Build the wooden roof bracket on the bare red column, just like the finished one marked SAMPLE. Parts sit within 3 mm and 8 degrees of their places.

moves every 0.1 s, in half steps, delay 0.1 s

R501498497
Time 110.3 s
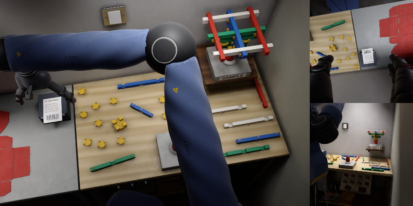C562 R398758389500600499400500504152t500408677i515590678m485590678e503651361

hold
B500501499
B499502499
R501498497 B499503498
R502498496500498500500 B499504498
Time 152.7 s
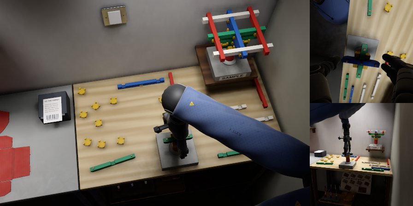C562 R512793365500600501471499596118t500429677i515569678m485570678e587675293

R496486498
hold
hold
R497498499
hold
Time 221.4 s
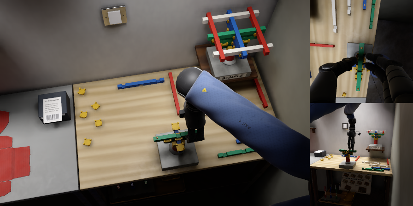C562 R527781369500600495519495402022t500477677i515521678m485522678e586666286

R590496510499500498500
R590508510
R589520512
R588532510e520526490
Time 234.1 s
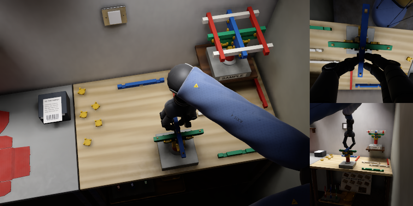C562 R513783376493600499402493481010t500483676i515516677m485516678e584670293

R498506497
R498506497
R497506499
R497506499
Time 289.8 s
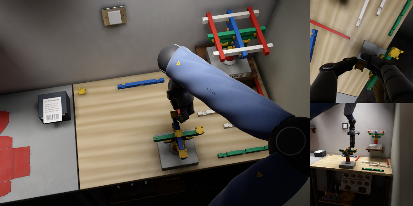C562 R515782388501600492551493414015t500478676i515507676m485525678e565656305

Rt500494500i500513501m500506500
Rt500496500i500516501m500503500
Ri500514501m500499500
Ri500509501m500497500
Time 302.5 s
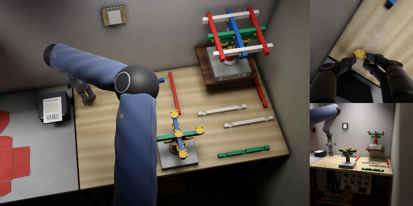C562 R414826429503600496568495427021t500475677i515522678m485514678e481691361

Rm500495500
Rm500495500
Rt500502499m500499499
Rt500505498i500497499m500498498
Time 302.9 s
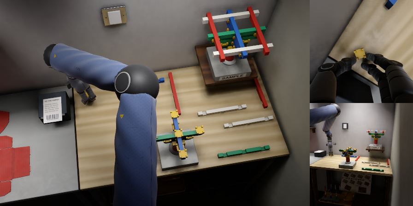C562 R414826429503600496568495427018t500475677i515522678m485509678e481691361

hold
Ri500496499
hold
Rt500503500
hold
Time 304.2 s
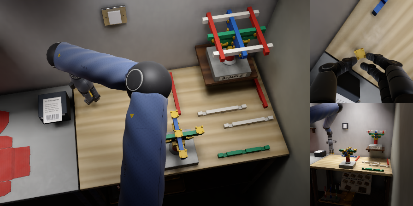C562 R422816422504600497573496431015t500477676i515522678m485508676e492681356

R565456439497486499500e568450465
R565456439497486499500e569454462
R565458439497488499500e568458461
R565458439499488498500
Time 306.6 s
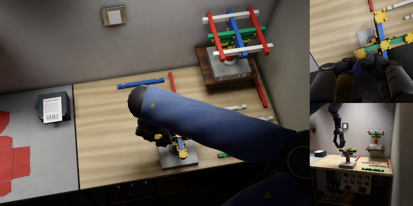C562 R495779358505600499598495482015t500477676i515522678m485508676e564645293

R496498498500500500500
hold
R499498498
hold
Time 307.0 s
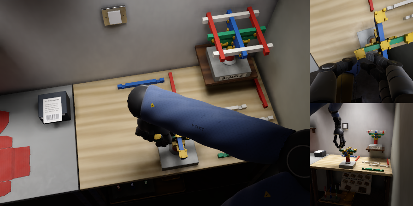C562 R495779358505600498598495482015t500477676i515522678m485508676e564645293

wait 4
R496496498
hold
hold
R497498499
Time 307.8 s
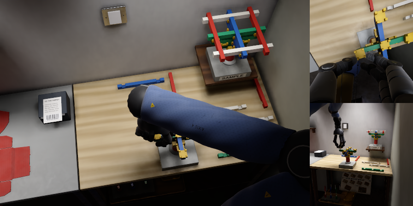C562 R495779358505600498598495482015t500477676i515522678m485508676e564645293

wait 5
Ri500494498m500499500
hold
hold
R496500498503500501500
R496504498506504501500
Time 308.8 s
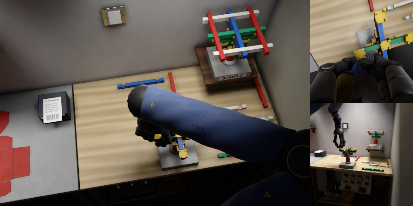C562 R495779358505600499598495482015t500477676i515521678m485507676e564645293

R498506497507506500500
R498508497
R496508498
R497506499
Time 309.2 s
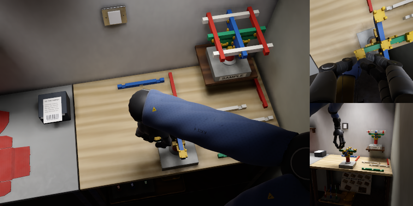C562 R495781358505600502598496479014t500477676i515521678m485507676e566646293

hold
hold
hold
Rt500502499i500497499
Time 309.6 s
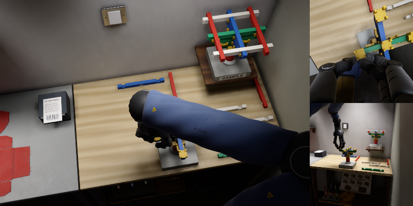C562 R495782358505600502598496479014t500477676i515521678m485507676e566647293

Rt500500501i500499500
Rt500498500i500502500m500502500
Rt500497500i500503500m500503500
Rt500496499i500504500m500505500
Rt500494500i500506500m500512501
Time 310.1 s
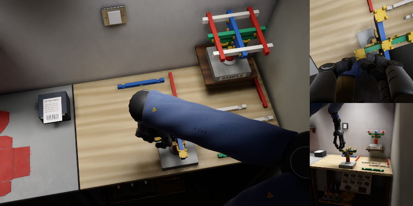C562 R495782358505600502598496479018t500475677i515523678m485508676e566647293

Rt500497500i500503500m500516501
Rt500499500i500501500m500514501
Rt500501500m500509501
hold
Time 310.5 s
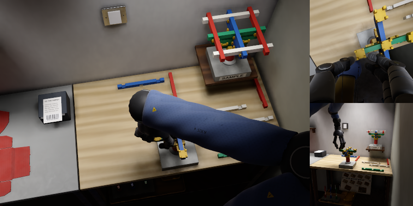C562 R495782358505600502598496479031t500471677i515527678m485522677e566646293

R496490498
R496474498
R509464492499506498500m500501500
R533462481499516498500
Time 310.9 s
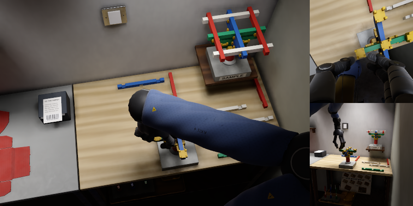C562 R495779358505600502598496479032t500472676i515527678m485526678e566645292

R561468477498524501500e541502442
R582478483498528501500e550510437
R593490489499528498500e549520444
R594498494499528498500e548526450
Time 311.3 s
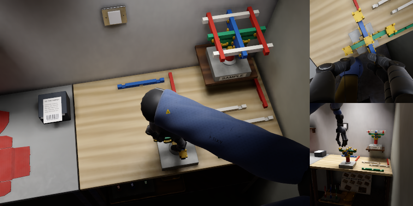C562 R507773354505600500593496464032t500472677i515527678m485526678e573645281

R592506495499528498500e545528456
R595512496499528498500e543530460
R592518495499528498500e542534466
R590524496499528498500e540538469
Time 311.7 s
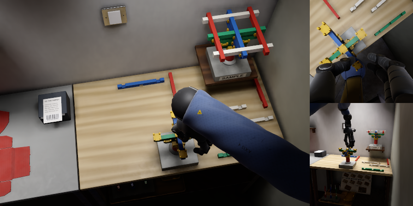C562 R527775353504600499584496445032t500472677i515527678m485526678e583651270

R587532498499526498500e537540476
R587538501501526497500e533540481
R583544503501528497500e542560487
R577550505499528498500e548578493
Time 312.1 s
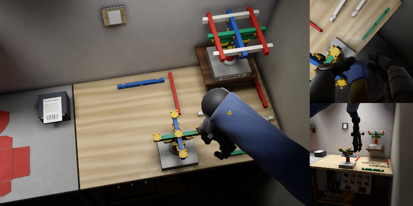C562 R547782353504600497571495430032t500472677i515527678m485526678e591659264

R572558508499528498500
R565566512501528497500
R554570517501526497500
R543576522501526497500
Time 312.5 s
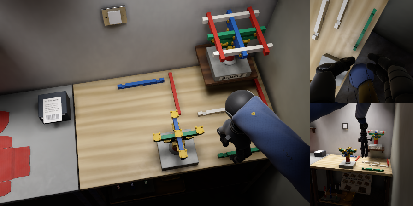C562 R563795355503600495554494416032t500472677i515527678m485526678e599672263

R534576526501528497500
R522568526500528500500e516566532
R511554524500528500500e515560526
R505542518502528499500
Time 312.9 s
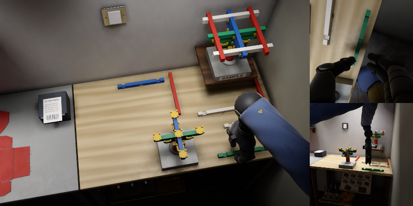C562 R571811360502600493536493407032t500472677i515527678m485526678e601683270

R497526514502522499500
R495514508502516499500
R497506502502510499500
R498500501
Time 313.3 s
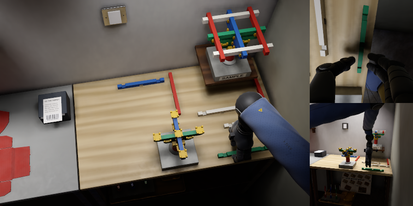C562 R572818363501600493520493402032t500472677i515527678m485526678e602689274

hold
hold
R497496499500500500500
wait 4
R498508497500502500500t500501500i500499500m500499500
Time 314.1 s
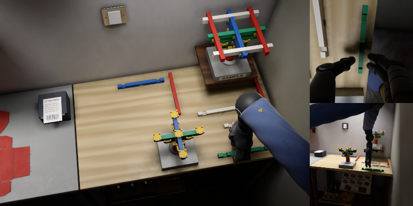C562 R572819363501600493518493402032t500472677i515527678m485526678e602690274

R499520496t500504499i500497499m500497499e510532501
R499530496500502500500t500501500i500499500m500499500e514548503
R499532498t500504499i500497499m500498499e510540505
R497522499t500500501i500500501m500501500
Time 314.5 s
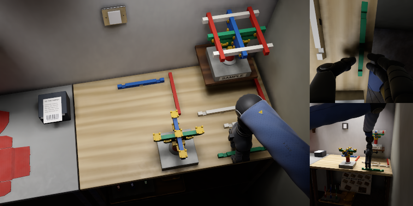C562 R573823363501600493517493402029t500474676i515525678m485525677e604695274

R497510499t500503500i500498500m500498500
Rt500500501i500500501m500500501
Rt500502499i500498499m500499500
Rt500499500i500500501m500500501
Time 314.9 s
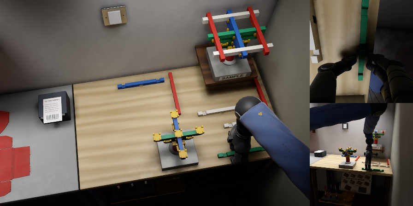C562 R572827363501600493517493402026t500476677i515524678m485524678e604697275

Ri500500499
Rt500503500i500497500m500497500
Ri500495500m500495500
Rt500504500m500494499
Rt500504500i500496500m500495500
Rt500504501i500495500m500495500
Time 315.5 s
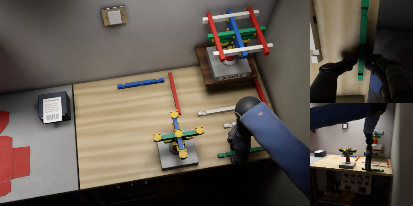C562 R572827363501600493517493402019t500479676i515520678m485520678e604697274

Rt500504500i500495500m500496500
Rt500504500i500495500m500495500
Rt500502499i500499499m500499499
Rt500506497i500496498m500496498
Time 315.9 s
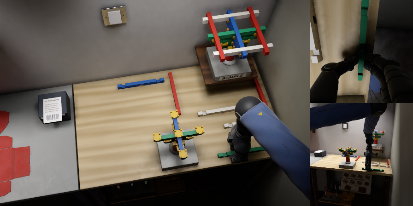C562 R572826363501600493517493402012t500482677i515516679m485517678e604697274

Rt500511496i500493497m500493497
Rt500512495i500491497m500491497
hold
hold
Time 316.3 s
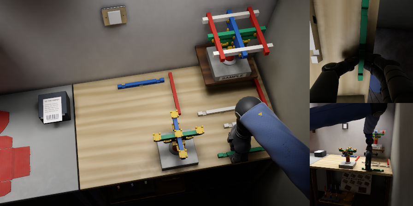C562 R573827363501600493517493402010t500483676i515516678m485516678e604697274

R497480499
R497462502
R488450522
R476446544
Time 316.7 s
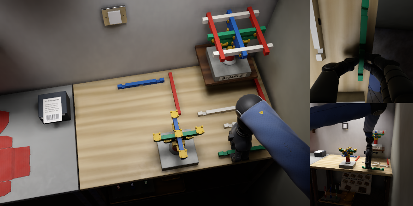C562 R572822364501600493516493402010t500483676i515516678m485516678e604696274

R464438559
R460428559e464462552
R457420554e463456546
R455416544e465458537
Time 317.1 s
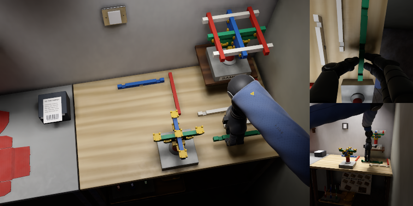C562 R565808376501600493517493402010t500483676i515516678m485516678e598689283

R452414536e466460532
R448412529e458442527
R445412522e454430521
R441412512e458438516
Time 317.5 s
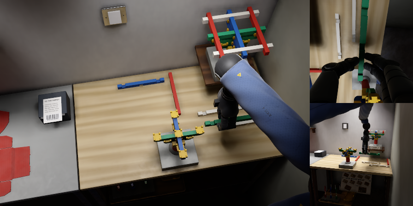C562 R555791384501600493516493402010t500483676i515516678m485516678e590677289

R436414504e463446510
R435422495e458436501
R436438487e463442498
R440454482e477466498
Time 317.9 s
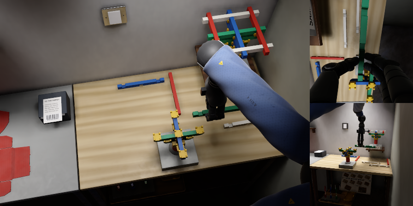C562 R542773385501600494516493402010t500483676i515516678m485516678e581662291

R453470483e490486499
R468480487
R482490495
R492494498
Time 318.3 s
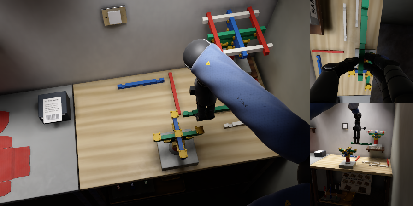C562 R534768382501600493516493402010t500483676i515516678m485516678e577657290

hold
hold
R482496490
R467496483
R453496476
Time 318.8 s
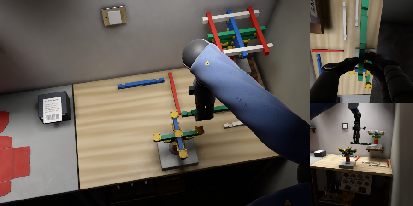C562 R532768381501600493516493402010t500483676i515516678m485516678e577656290

R443498468
R429508460
R421518456e497504509
R426524455e498506511
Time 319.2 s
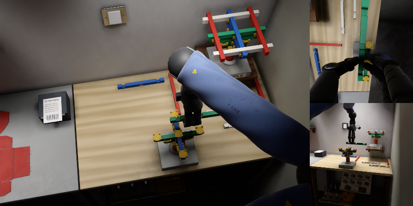C562 R521768375502600494516493402010t500483676i515516678m485516678e576656290

R439522461e499508510
R454518470e502510511
R467514479e503510508
R477508486
